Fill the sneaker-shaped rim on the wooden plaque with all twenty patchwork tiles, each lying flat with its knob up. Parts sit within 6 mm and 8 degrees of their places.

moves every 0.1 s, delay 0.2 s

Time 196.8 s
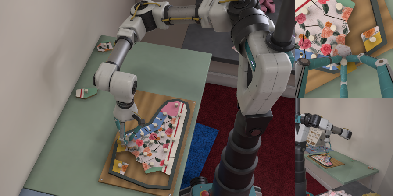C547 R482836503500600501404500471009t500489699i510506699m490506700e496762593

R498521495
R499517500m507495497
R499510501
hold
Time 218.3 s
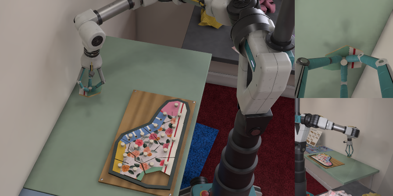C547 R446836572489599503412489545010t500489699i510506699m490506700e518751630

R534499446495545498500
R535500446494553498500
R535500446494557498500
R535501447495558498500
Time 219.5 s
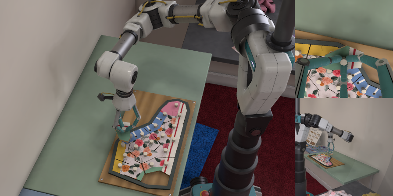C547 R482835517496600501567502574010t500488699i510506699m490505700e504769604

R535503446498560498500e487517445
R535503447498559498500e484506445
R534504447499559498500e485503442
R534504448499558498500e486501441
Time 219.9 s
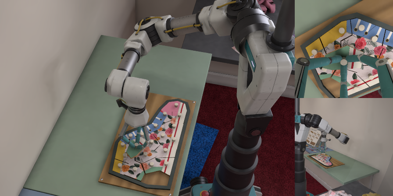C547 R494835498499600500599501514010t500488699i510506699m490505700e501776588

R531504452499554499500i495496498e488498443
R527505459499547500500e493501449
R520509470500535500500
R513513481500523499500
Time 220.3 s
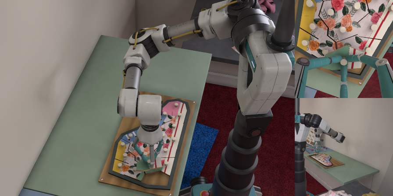C547 R505836481500600500588500453010t500488699i510505699m490505699e497776572

R506518491499512499500
R501521497
R499516500
hold
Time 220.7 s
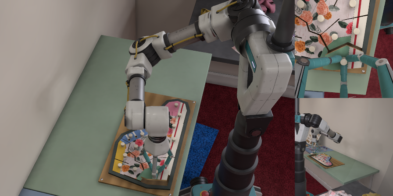C547 R509841476500600500577500436010t500488699i510505699m490505699e498779567

R499504501500500500500
hold
hold
hold
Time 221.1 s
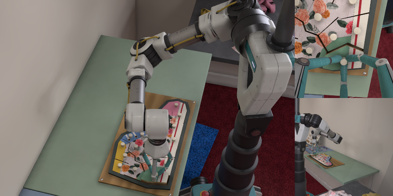C547 R509843476500600500576500436010t500488699i510505699m490505699e499780567

hold
Rt500505498m506495498
R500501501
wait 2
R499501501
hold
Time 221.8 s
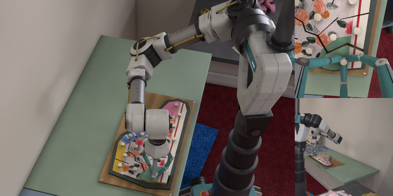C547 R509843476500600500577500436010t500488699i510505699m490505700e499780567

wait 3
R499503501499500500500
R499506501498500499500
R499509502497500499500
R499511502497500498500
R499510502
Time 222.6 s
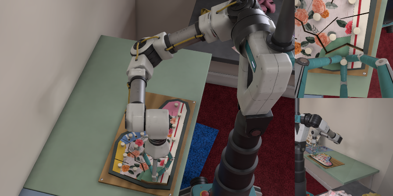C547 R509845476501600498576498436010t500488699i510505699m490505700e499781568

R499508501498500499500
hold
R499504501t500504499i496497498m505496498
Rt500501500i499499500m502499500
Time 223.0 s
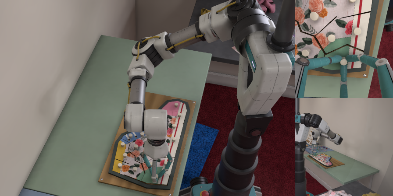C547 R509847476502600496576496436010t500488699i510505699m490505700e500782570

Rt500499500i501500500m499500500
Rt500499500i501501500m499501500
Rt500498500i502501500m498501500
Rt500498500i502501500m498501500
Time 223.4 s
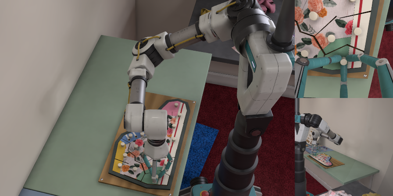C547 R509847476502600496576496436013t500487699i511506699m489506700e501782570

Rt500496500i503502500m497502500
Ri503502500m496502500
hold
Rm499501499
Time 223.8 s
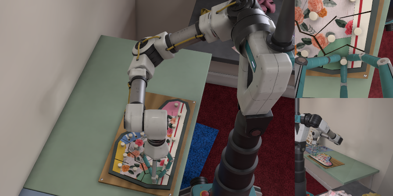C547 R509847476502600496576496436020t500483699i514508699m486508700e501782570

hold
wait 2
R499493501t500497500i503502500m497502500
R499484501501500500500
R499478500t500497500
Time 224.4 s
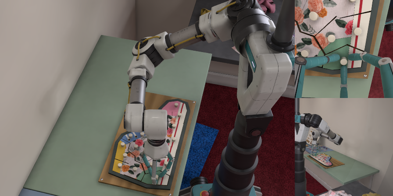C547 R509846476502600496576496436023t500482699i516509699m484509699e500782570

R499475500t500497500i502502500m498501500
R499464500501500501500t500492500i506504500m494504500
R499450501t500488500i511506500m489506500e478462481
R499434500502500501500t500484500i514508500m486508500e467433478
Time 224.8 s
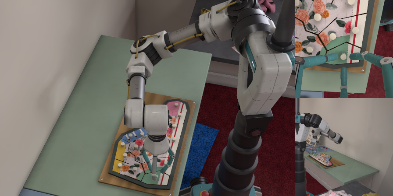C547 R509835476501600497576497435037t500474699i521513699m479513699e498779569

R498425501503500500500t500483500i515509500m485509500e464415477
R499426501503500500500t500483500i516509500m484509500e471415477
R500435502t500488500e481430480
R500451501i507504500e489446483
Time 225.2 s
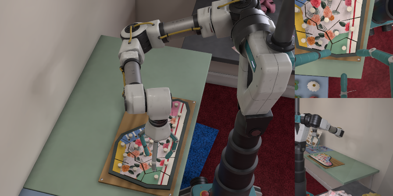C547 R509811476499600499576500435081t500453699i540523700m460523699e487755565

R499469501e493458487
R498484501
hold
hold
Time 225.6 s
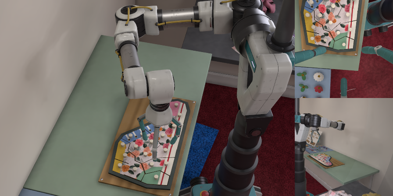C547 R509800476500600500576500436089t500449699i544526700m456525699e484739564

hold
hold
hold
hold
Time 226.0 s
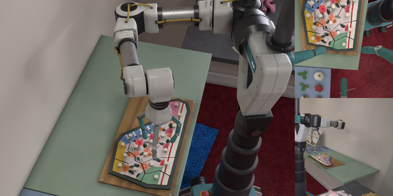C547 R509799476500600500576500435089t500449699i544526700m456525699e484739564

hold
hold
hold
hold
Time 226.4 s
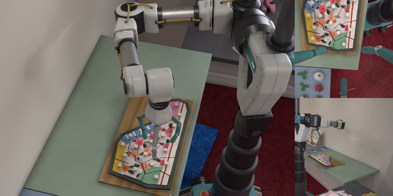C547 R509799476500600500576500435089t500449699i544526700m456525699e484739564

hold
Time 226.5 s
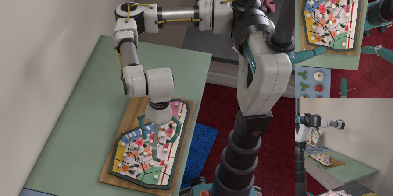C547 R509799476500600500576500435089t500449699i544526700m456525699e484739564

hold
hold
hold
hold
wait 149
done
